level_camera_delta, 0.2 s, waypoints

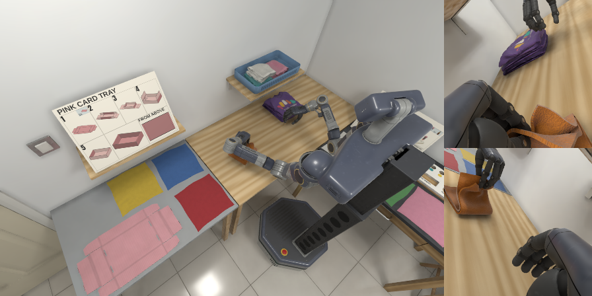R 479 1115 1019, -34 93 -11, -94 -34 -1, 46, tips 15 16 124, 21 77 125, 4 77 125, -13 78 122, -28 80 109. L 179 1132 850, 21 94 27, -51 34 -79, 0, tips 15 -38 125, 21 -53 126, 3 -51 126, -13 -47 122, -28 -49 110. Base. Camera 1225, 2 81 58, 100 -2 0

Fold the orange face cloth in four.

R500500500500500500499t500500500i500500500m500499500r500499500l500500500 L489508485510500494500t502481493i498513495m502507496r500500500 B500499500
